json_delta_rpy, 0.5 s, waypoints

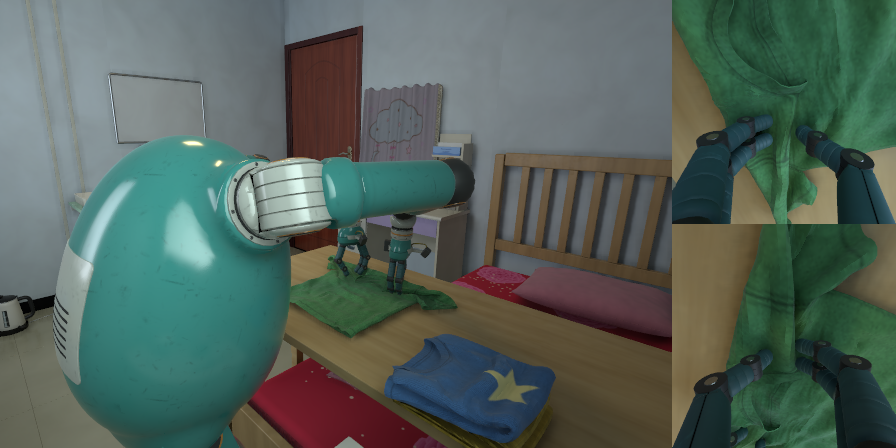R 537 -61 844, 2 5 -100, -91 -40 -4, 24, tips 0 -21 146, 12 20 147, -12 20 147. L 532 114 843, 2 -5 -100, -95 33 -3, 25, tips 0 22 146, 12 -20 147, -12 -20 147. Base. Camera -276 -666 1273, 66 71 -24, 73 -68 1

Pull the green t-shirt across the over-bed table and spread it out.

{"right": {"position": {"x": 0.1, "y": 0.0, "z": -3.1}, "thumb": {"thumb_x": 0.0, "thumb_y": -0.1, "thumb_z": 0.3}, "index": {"index_x": 0.0, "index_y": -0.1, "index_z": 0.1}, "middle": {"middle_x": 0.0, "middle_y": 0.4, "middle_z": 0.1}}, "left": {"position": {"x": 0.6, "y": -0.2, "z": -2.4}, "rotation": {"roll": -0.3, "pitch": 0.1, "yaw": 0.6}, "thumb": {"thumb_x": 0.0, "thumb_y": 0.5, "thumb_z": -0.1}, "index": {"index_x": 0.0, "index_y": 0.2, "index_z": 0.1}, "middle": {"middle_x": 0.0, "middle_y": -0.1, "middle_z": 0.1}}, "base": {"forward": -0.1, "left": 0.0, "turn_left": 0.0}}
